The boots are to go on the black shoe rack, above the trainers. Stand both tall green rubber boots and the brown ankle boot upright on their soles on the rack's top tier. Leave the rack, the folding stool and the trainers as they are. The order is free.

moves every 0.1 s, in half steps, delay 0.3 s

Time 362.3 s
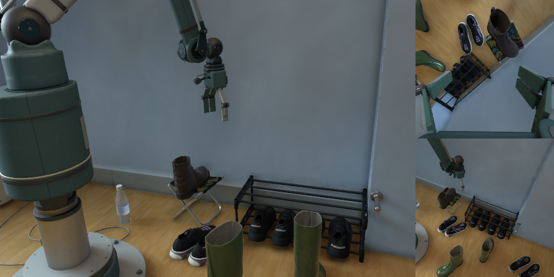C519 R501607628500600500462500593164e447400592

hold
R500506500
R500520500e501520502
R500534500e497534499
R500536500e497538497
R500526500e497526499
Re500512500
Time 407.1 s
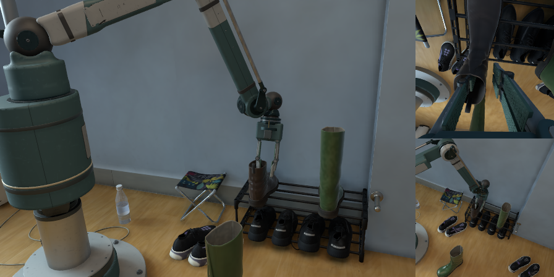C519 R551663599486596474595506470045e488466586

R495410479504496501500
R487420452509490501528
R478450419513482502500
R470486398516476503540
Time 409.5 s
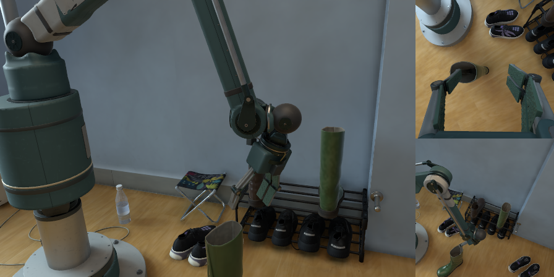C519 R521640492465592517579519558123e484439496

R500502500
R500516500
R499534503
R499544503
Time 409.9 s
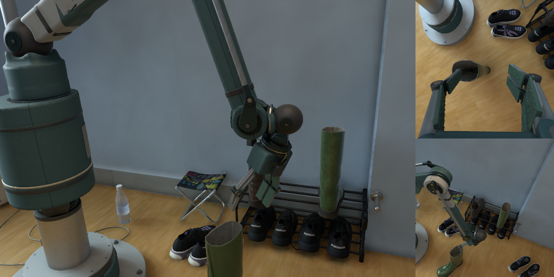C519 R521640491464592516579521558123e484440496

R501546502
R500546500500502500500
R500546500
R499546503
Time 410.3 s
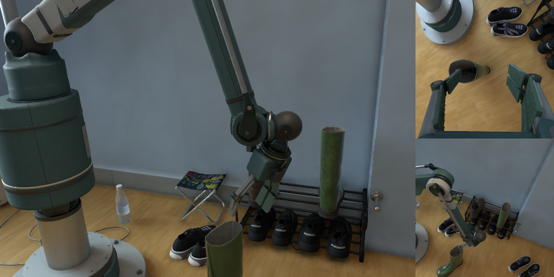C519 R521646491464592516578521558123e487445495

R501546502
R501540502
R501534502500500500460
R501526502500500500460
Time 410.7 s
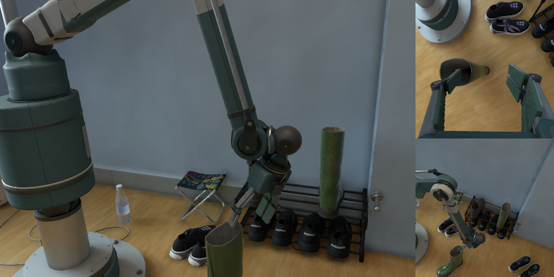C519 R521657492464592516579521558123e491455494

R503522503499500498460
R503512503
hold
R502500499500500500460
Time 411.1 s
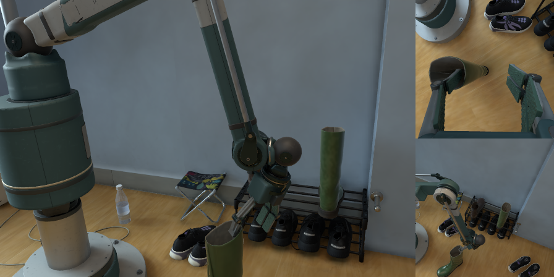C519 R521665492464592516579521558123e493462494

R502502499500500500460
R500502500500500500460
R501502502500500500460
R501500502500502500460
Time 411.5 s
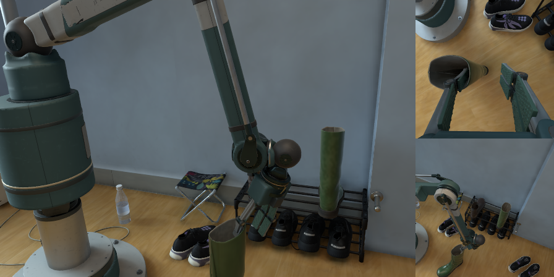C519 R521666492464592516579521558083e494463494

R502500499500502500460
R500500500500500500460
R500502500500500500460
R500500500500500500460
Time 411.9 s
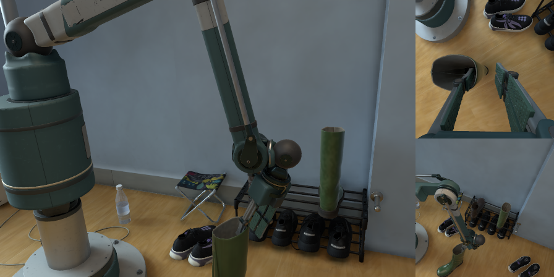C519 R521666492464592516579521557049e494463494

R502500499500500500464
R501500502
hold
R500500500
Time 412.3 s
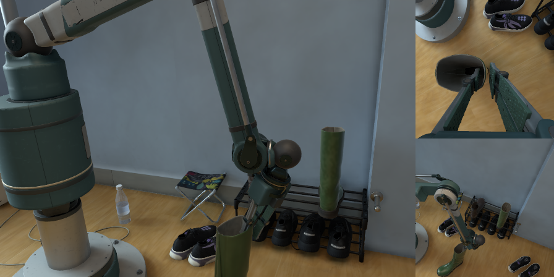C519 R521666492464592516579521557018e494463494

R502498499
R500482500
R500460500
R499432498
